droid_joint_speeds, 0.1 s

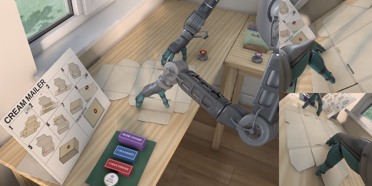R joints 36 65 -82 120 22 -29 38, 388 -163 17, 7 7 -100, 73 68 10, 96, tips 16 -11 123, 21 106 124, 4 106 125, -13 107 122. L joints 5 29 -34 113 7 -75 40, 451 157 20, -9 1 -100, -100 3 9, 96, tips 15 12 123, 21 -106 124, 4 -107 125, -13 -107 122. Torso joints 370. Base. Camera 320 1049 873, 16 -74 -66, -98 -19 -2

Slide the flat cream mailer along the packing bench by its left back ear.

[-0.02, 0.13, -0.01, 0.05, -0.01, 0.12, -0.08, 0.00, 0.000, 0.000, 0.000, 0.000, 0.000, 0.000, 0.000, 0.000, 0.000, 0.000, 0.000, 0.000, 0.05, -0.01, 0.01, -0.04, 0.04, -0.01, -0.02, 0.00, 0.000, 0.000, 0.000, 0.000, 0.000, 0.000, 0.000, 0.000, 0.000, 0.000, 0.000, 0.000, 0.000, 0.000, 0.000, 0.00]
